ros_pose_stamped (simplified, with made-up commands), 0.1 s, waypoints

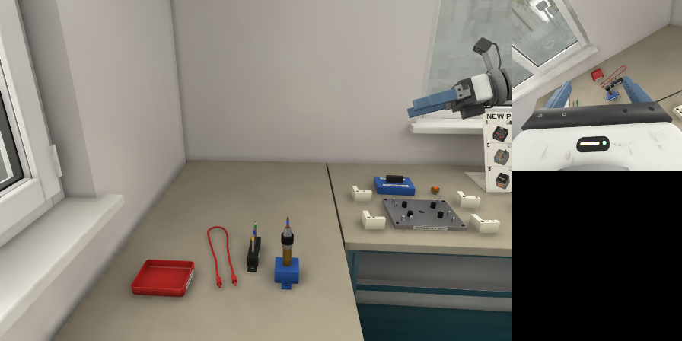R 463 -104 429, 91 26 -31, 14 -92 -36, 98. Camera 424 706 603, 42 -82 -38, -89 -45 -2
pose: {position: {x: 0.4626, y: -0.1040, z: 0.4289}, orientation: {x: -0.809, y: 0.046, z: -0.554, w: 0.190}}
gripper: {position: 0.0983}

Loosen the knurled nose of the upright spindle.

pose: {position: {x: 0.5247, y: -0.0756, z: 0.3700}, orientation: {x: -0.890, y: -0.014, z: -0.440, w: 0.115}}
gripper: {position: 0.0804}
